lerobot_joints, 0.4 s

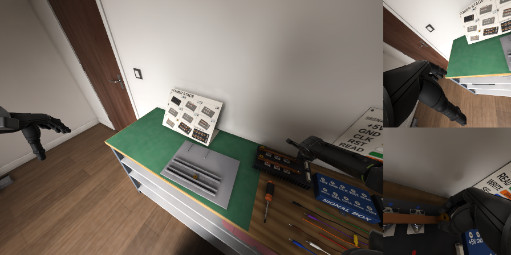R joints 54 74 -79 69 48 -53 85, 472 -641 80, 1 0 -100, 36 -93 0, 11, tips 12 26 104, 22 49 105, 6 50 105, -9 36 47, -18 35 42. L joints 157 84 -130 127 86 -80 42, 425 331 404, 0 0 -100, -100 0 0, 81, tips 13 10 103, 18 -89 104, 3 -90 105, -11 -90 102, -24 -88 86. Torso joints 836. Base. Camera 137 -12 664, 75 -10 -65, -13 -99 0
{"right_j1.pos": 53.7, "right_j2.pos": 73.9, "right_j3.pos": -78.5, "right_j4.pos": 68.5, "right_j5.pos": 47.8, "right_j6.pos": -53.4, "right_j7.pos": 85.1, "right_grip.pos": 14, "right_thumb_x.pos": 11.8, "right_thumb_y.pos": 26.0, "right_thumb_z.pos": 104.2, "right_index_x.pos": 21.6, "right_index_y.pos": 49.0, "right_index_z.pos": 105.1, "right_middle_x.pos": 6.2, "right_middle_y.pos": 50.4, "right_middle_z.pos": 105.1, "right_ring_x.pos": -8.5, "right_ring_y.pos": 35.7, "right_ring_z.pos": 46.5, "right_little_x.pos": -18.3, "right_little_y.pos": 35.2, "right_little_z.pos": 42.5, "left_j1.pos": 156.5, "left_j2.pos": 84.4, "left_j3.pos": -130.1, "left_j4.pos": 127.0, "left_j5.pos": 85.7, "left_j6.pos": -79.8, "left_j7.pos": 41.9, "left_grip.pos": 100, "left_thumb_x.pos": 12.6, "left_thumb_y.pos": 10.4, "left_thumb_z.pos": 103.3, "left_index_x.pos": 17.7, "left_index_y.pos": -89.0, "left_index_z.pos": 104.3, "left_middle_x.pos": 3.3, "left_middle_y.pos": -89.5, "left_middle_z.pos": 105.3, "left_ring_x.pos": -10.5, "left_ring_y.pos": -90.1, "left_ring_z.pos": 102.1, "left_little_x.pos": -23.7, "left_little_y.pos": -87.9, "left_little_z.pos": 85.7, "t1.pos": 836.5, "forward.pos": 0.0, "left.pos": 0.0, "turn_left.pos": 0.0}

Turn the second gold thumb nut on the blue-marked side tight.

{"right_j1.pos": 54.2, "right_j2.pos": 72.1, "right_j3.pos": -77.7, "right_j4.pos": 67.0, "right_j5.pos": 47.2, "right_j6.pos": -58.2, "right_j7.pos": 89.8, "right_grip.pos": 0, "right_thumb_x.pos": 19.6, "right_thumb_y.pos": 51.9, "right_thumb_z.pos": 93.1, "right_index_x.pos": 17.9, "right_index_y.pos": 36.4, "right_index_z.pos": 100.0, "right_middle_x.pos": 4.8, "right_middle_y.pos": 37.7, "right_middle_z.pos": 99.2, "right_ring_x.pos": -8.7, "right_ring_y.pos": 35.9, "right_ring_z.pos": 46.3, "right_little_x.pos": -18.0, "right_little_y.pos": 35.2, "right_little_z.pos": 42.4, "left_j1.pos": 156.6, "left_j2.pos": 84.5, "left_j3.pos": -130.1, "left_j4.pos": 127.0, "left_j5.pos": 85.7, "left_j6.pos": -79.9, "left_j7.pos": 41.9, "left_grip.pos": 100, "left_thumb_x.pos": 12.6, "left_thumb_y.pos": 10.4, "left_thumb_z.pos": 103.3, "left_index_x.pos": 17.7, "left_index_y.pos": -89.0, "left_index_z.pos": 104.3, "left_middle_x.pos": 3.3, "left_middle_y.pos": -89.5, "left_middle_z.pos": 105.3, "left_ring_x.pos": -10.5, "left_ring_y.pos": -90.1, "left_ring_z.pos": 102.1, "left_little_x.pos": -23.7, "left_little_y.pos": -87.9, "left_little_z.pos": 85.7, "t1.pos": 836.6, "forward.pos": 0.1, "left.pos": -0.1, "turn_left.pos": 0.0}
